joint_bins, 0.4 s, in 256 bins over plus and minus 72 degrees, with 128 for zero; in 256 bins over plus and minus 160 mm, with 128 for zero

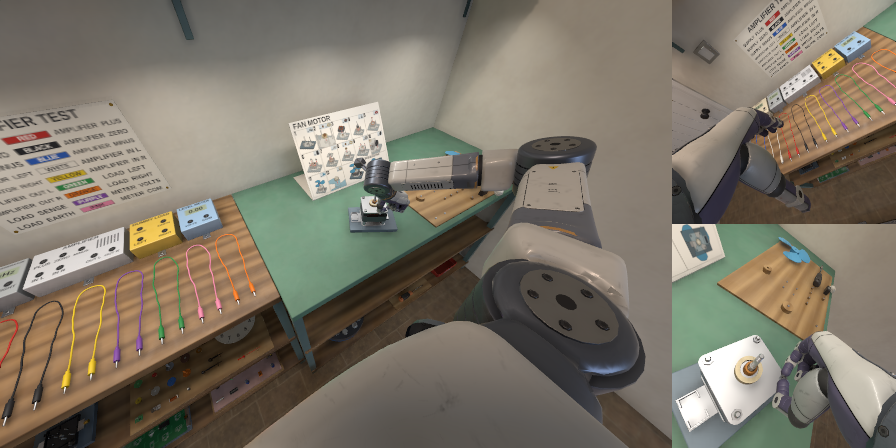R joints 87 76 -108 106 52 -88 133, 466 -516 81, 11 2 -99, -7 -100 -3, 0, tips 17 35 106, 19 55 107, 7 44 67, -10 40 60, -21 40 54. L joints 94 96 -55 127 94 -90 31, 381 400 386, 0 0 -100, -100 0 0, 96, tips 15 12 123, 21 -106 124, 4 -106 125, -13 -107 122, -28 -104 102. Torso joints 701. Base. Camera 115 -47 613, 55 -40 -73, -59 -81 0

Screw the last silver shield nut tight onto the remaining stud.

125 115 136 100 165 110 172 0 128 128 128 128 128 128 128 128 127 128 128 127 128 129 127 128 128 128 128 128 128 128 255 128 128 128 128 128 128 128 128 128 128 128 128 128 128 128 128 128 128 128
